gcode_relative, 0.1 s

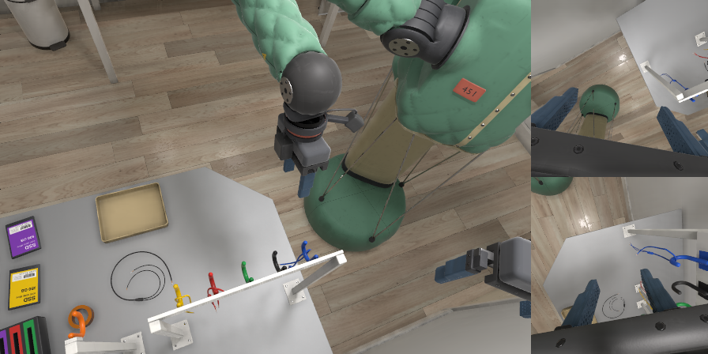R 605 -386 408, 20 17 -96, 73 63 27, 58. L 733 -100 543, 0 0 -100, 0 -100 0, 110. Camera 919 -409 977, -46 -5 -89, -35 93 13

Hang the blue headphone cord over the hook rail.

T1 G91 G1 X-0.7 Y-0.3 Z0.4 A0.0 B0.0 C0.0 S70.3
T2 G91 G1 X-0.1 Y-0.2 Z0.0
